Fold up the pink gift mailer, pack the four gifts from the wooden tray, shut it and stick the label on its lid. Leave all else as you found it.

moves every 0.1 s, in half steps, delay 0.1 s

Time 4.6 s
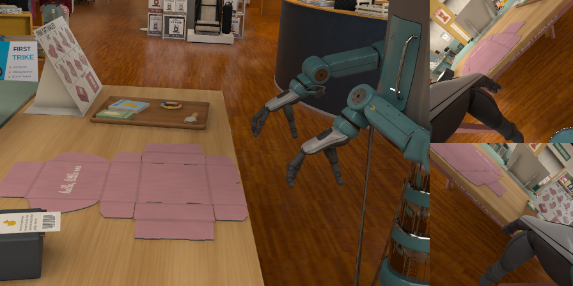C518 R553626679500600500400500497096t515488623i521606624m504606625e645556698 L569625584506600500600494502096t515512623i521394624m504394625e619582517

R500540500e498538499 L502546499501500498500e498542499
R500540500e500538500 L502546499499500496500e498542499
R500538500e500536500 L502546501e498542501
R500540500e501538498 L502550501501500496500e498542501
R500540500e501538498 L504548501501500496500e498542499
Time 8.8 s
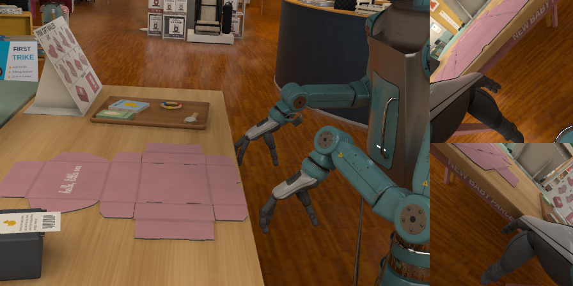C518 R541644671505600500400505501096t515491624i521604625m508615621e630591697 L554645569515599500599485503096t515512623i521394624m504394625e608612509

R532438482501494498500m502504499 L497406445500498500500
R517422476m496488506 L496412447e472490475
R508426473m494484507 L494426455500500500500
R505434476501498498500m495486505 L490438462499500502500e458482473
R496436476501496498500 L476446462e419450435
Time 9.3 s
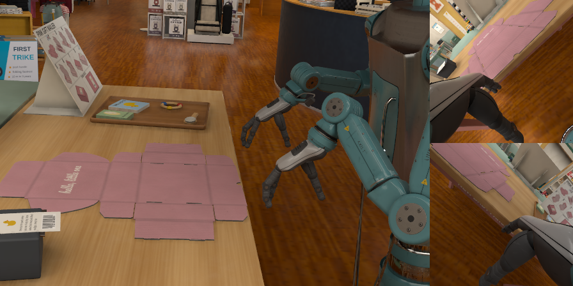C518 R547627666506600500400506498096t515488623i521606624m505611624e633585701 L552623556514599501599486504096t515512623i521394624m504394625e602609502

R476434468501496498500 L447458452e417440426
R450440463m500499501 L420472446e446452449
R424460466501498498500 L406482450500498500500e465466471
R407480469499496498500 L402486451
R401488469 L400490451499498502500
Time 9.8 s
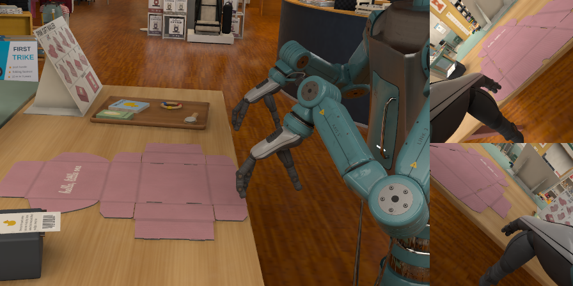C518 R535613657508600502400508495096t515488623i521606624m504607625e612586703 L534614543513599501599487505096t515512623i521394624m504394625e586598489

R401488469 L399490452
R401488469500498500500 L401490453501498502500
R401488469500496500500 L404490452
R401488469 L402490451
R401488469499498502500 L401490453499498504500
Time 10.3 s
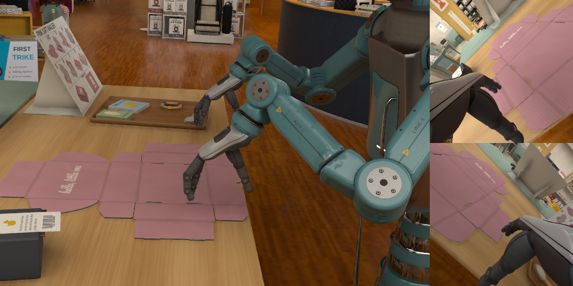C518 R508610649510600501401510493096t515488623i521606624m504607626e584589691 L507611530513599501599487506096t515512623i521394624m504394625e577590487

R402488470499498502500 L401492453
R402490470499496502500 L404504456
R401492469 L408526465
R404502472499498502500 L425536479
R409524478 L461524491
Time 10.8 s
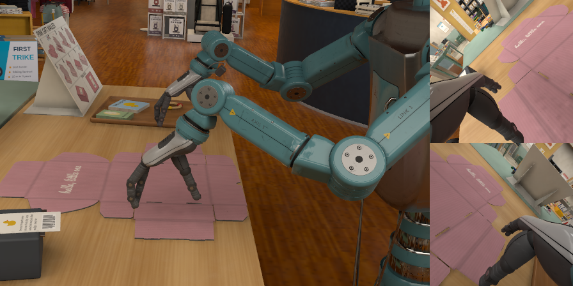C518 R482608641510599501401510490096t515488623i521606624m504607626e563584675 L482613519512599501599488507096t515512623i521394624m504394625e566582491

R429534486
R464522494501500502500
R489508501 L502502501499500502500
hold
R499502502
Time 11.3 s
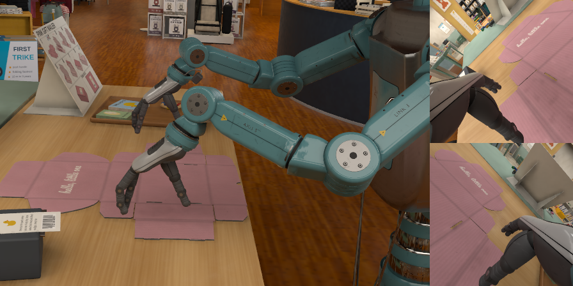C518 R470613638510599502401510490096t515488623i521606624m504607626e555578665 L479615518511599501599489507096t515512623i521394624m504394625e564581493

hold
hold
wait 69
R501514513498504499500 L499506502
R502528523496508499500 L498514501
R503540518 L499528502
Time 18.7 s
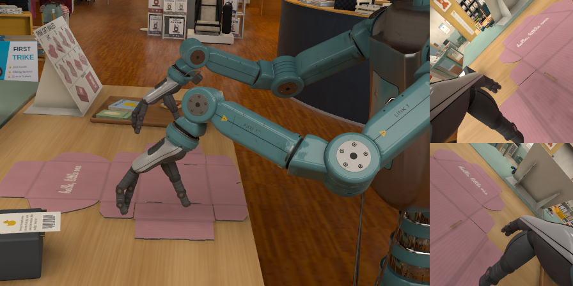C518 R470614639510600501401510491096t515488623i521606624m504607626e555579666 L479616518511599501599489507096t515512623i521394624m504394625e564581494

R503544505 L502540501
R504542499 L504542499
R506532500 L506534500
R514518502 L514516502
R525506501 L525508501
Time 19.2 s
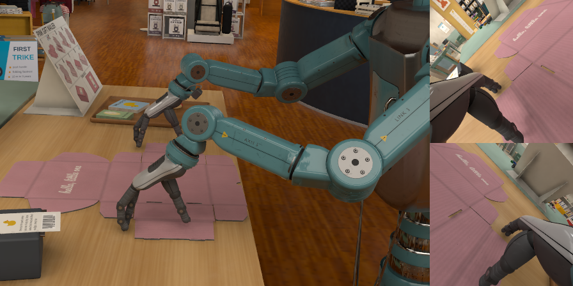C518 R471624641510599500401510493096t515488623i521606624m504607625e558583666 L479624518511599501599489507096t515512623i521394624m504394625e566585494

R537506502m500498500 L535508502
R548506501501502498500m500497500 L543506502m500503501
R562504503m500496500 L554506501501502496500m500505501e534512468
R574504502501504496500m500496501 L564506502
R580504504m500496501 L570506501501502496500m500505501
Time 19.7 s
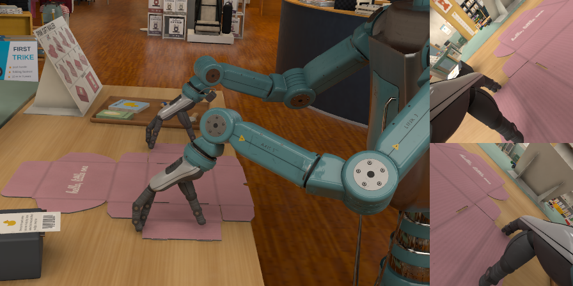C518 R481625642508600500401508494096t515488623i521606624m504608624e566589672 L488625519509600501599491506096t515512623i521394624m504391624e573588489

R580504504499502496500 L570506501499502496500m500505502
R580504504499502496500 L568506501499504496500m500505502
R578504504499504496500m500496501 L566506502m500506502
R560504501 L554506501i500501500
R537502500 L535502500
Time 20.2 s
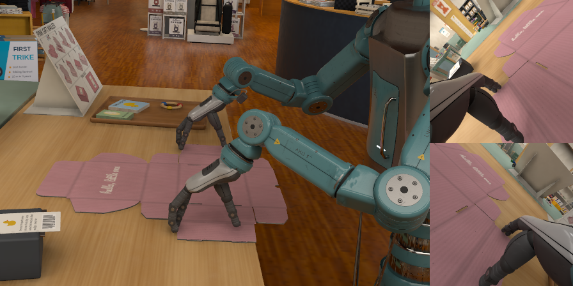C518 R502625643509600500400509497096t515488623i521606624m504607625e581595681 L506625520508600500600492503096t515512623i521394624m504392625e585591481

R514488502 L513488499
R502468501 L502470501m500505500
R504444501m500499500 L504446499m500500499
R515436500m500502500 L515436500m500497499
R512456501 L511456499m500496499
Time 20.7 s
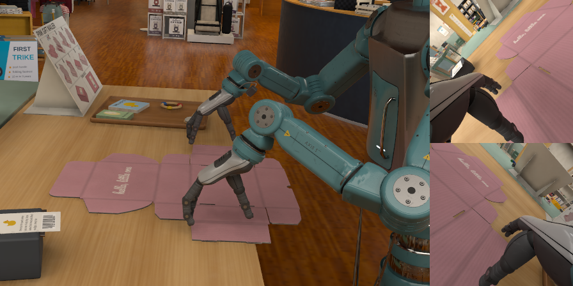C518 R507618643510599500401510497096t515488623i521606624m504604626e582594683 L510618520510599501599490503096t515512623i521395624m504398626e586590479

L504486499
R500500500
hold
hold
hold
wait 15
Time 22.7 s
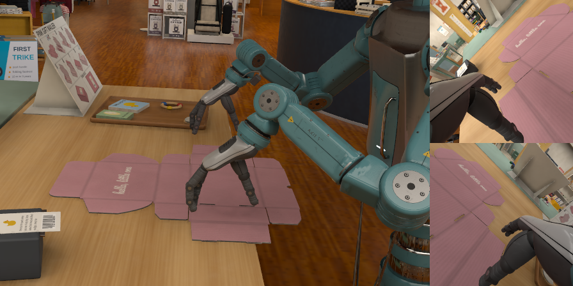C518 R508613643510599500401510497096t515488623i521606624m504606626e580592684 L512613520511599501599489503096t515512623i521395624m504394625e585589478

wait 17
Rm500498500
Ri498500500m500477497
Ri496500500m500454483
Ri495500500m501447460
Rm502464455
Rm502485468
